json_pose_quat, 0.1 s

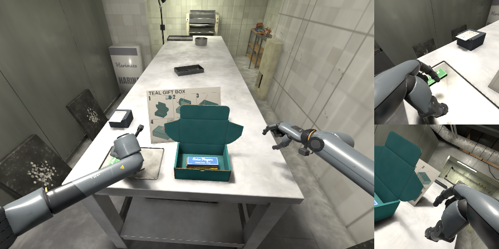R 675 -331 195, 35 28 -90, 84 33 43, 34, tips 17 12 124, 27 81 125, 6 44 75, -13 40 67. L 646 290 106, 40 -17 -90, -25 -97 7, 34, tips 17 -12 124, 27 -81 125, 6 -44 74, -13 -40 67. Base. Head 3 38. Camera 137 4 683, 79 4 -62, 5 -100 0
{"right": {"position": [0.675, -0.331, 0.195], "rotation": [0.069, 0.537, 0.812, 0.218], "gripper": 0.034, "thumb": [0.017, 0.012, 0.124], "index": [0.027, 0.081, 0.125], "middle": [0.006, 0.044, 0.075], "ring": [-0.013, 0.040, 0.067]}, "left": {"position": [0.646, 0.290, 0.106], "rotation": [0.061, 0.968, -0.116, 0.213], "gripper": 0.034, "thumb": [0.017, -0.012, 0.124], "index": [0.027, -0.081, 0.125], "middle": [0.006, -0.044, 0.074], "ring": [-0.013, -0.040, 0.067]}, "base": [0.000, 0.000, 0.000], "head": [0.045, 0.663]}

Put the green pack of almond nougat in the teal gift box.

{"right": {"gripper": 0.035, "thumb": [0.017, 0.011, 0.124], "ring": [-0.013, 0.040, 0.066]}, "left": {"position": [0.649, 0.349, 0.094], "rotation": [0.033, 0.975, -0.011, 0.218], "thumb": [0.016, -0.012, 0.124], "index": [0.026, -0.081, 0.125]}}
